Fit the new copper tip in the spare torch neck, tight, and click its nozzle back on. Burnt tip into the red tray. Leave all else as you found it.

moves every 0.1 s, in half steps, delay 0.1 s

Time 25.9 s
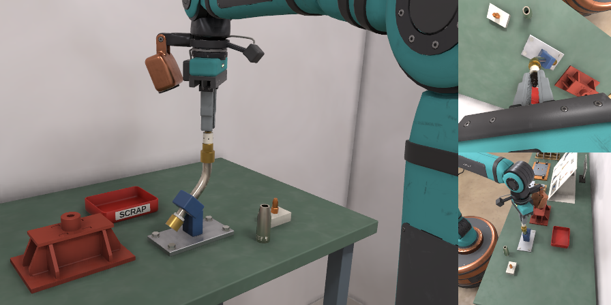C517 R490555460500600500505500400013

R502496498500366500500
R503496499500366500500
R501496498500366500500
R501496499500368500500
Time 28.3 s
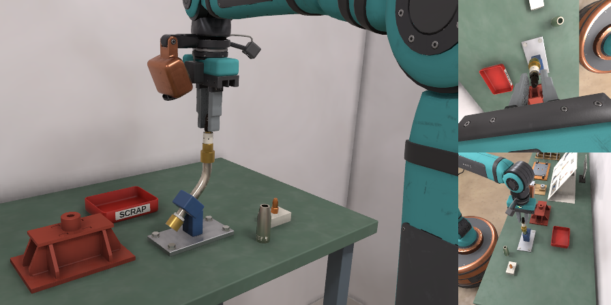C517 R490555460500600500545500411022

R501498498500634500500
R501498498500634500500
R500498498502634500500
R502498498502634500500
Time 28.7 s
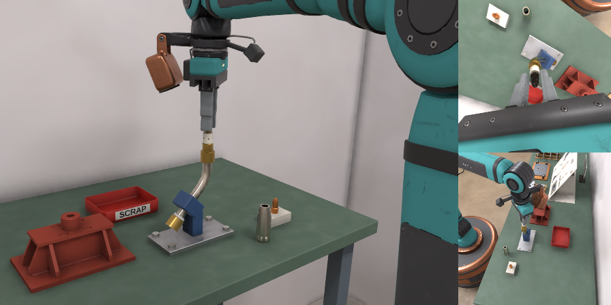C517 R490555460500600499464499407022

R501496497502632499500
R501498497500632500500
R500498497500634500500
R499498497500634500500
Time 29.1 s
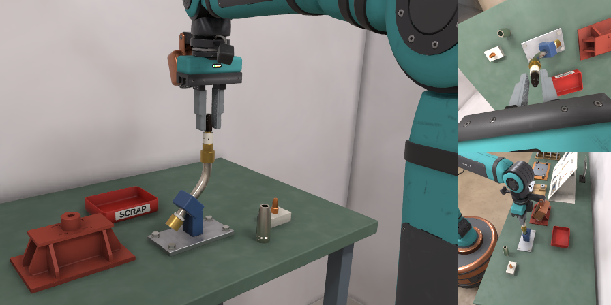C517 R490555460500600500407500464022

R501496498500634500500
R500496498500632500500
R502498498500634500500
R499498498500634500500
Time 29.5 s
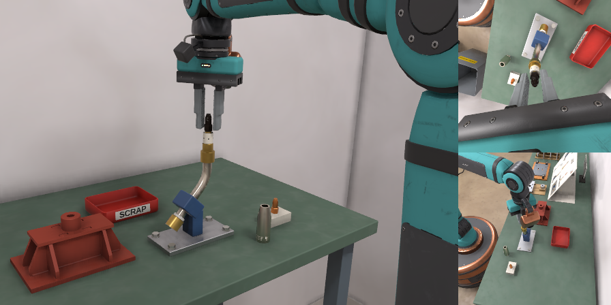C517 R490555460499600500411500545022

R501498497500634500500
R500498497499632498500
R501498498498632499500
R501498498498628499500
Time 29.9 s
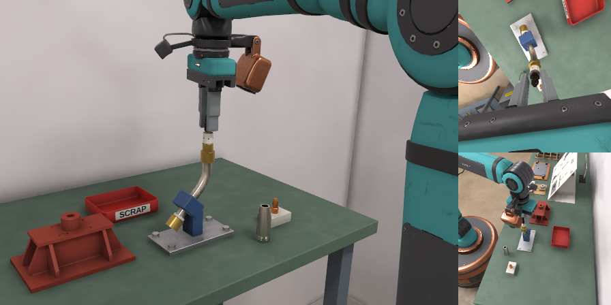C517 R490555460500600500474500596022

R501498498500618500500
R500498498500588500500
R500498498500548500500
hold
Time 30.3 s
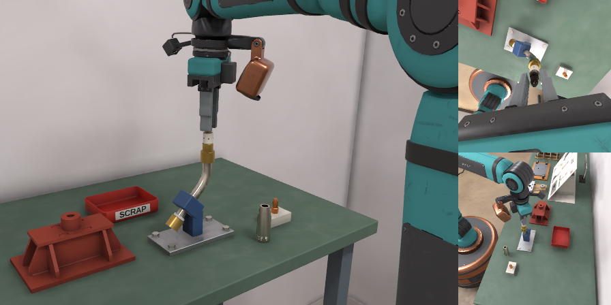C517 R490555460500600500532500595022

R499496498500502500500
R501496497500500500478
hold
hold
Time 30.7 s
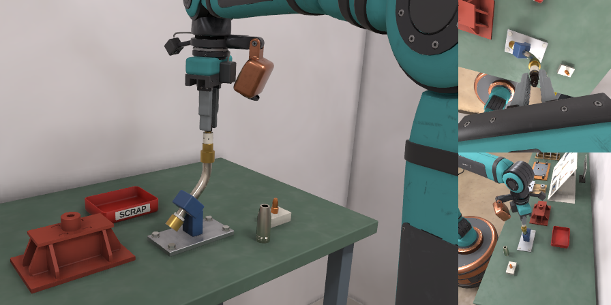C517 R490555460499600500533500594013

hold
R501498497500480500500
R501498497500448500500
R501498497500410500500
R502498498502386500500
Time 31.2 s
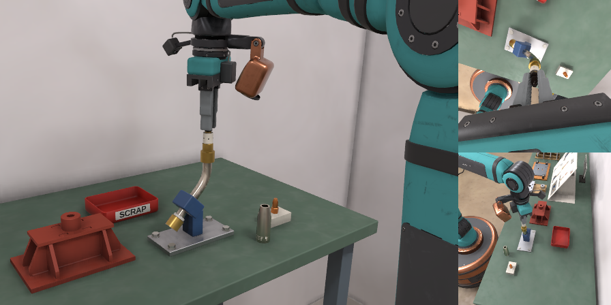C517 R490555460500600500515500599013

R502498498502372500500
R500498498500368500500
R501498498500366500500
R501498498500366500500
